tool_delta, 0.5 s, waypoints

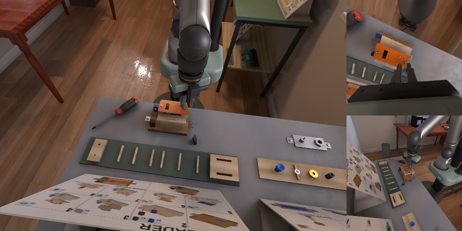R 58 476 399, 0 100 0, 93 0 35, 14. Camera 1359, 2 80 59, 100 -3 0

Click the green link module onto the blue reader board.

R479503496500500412510
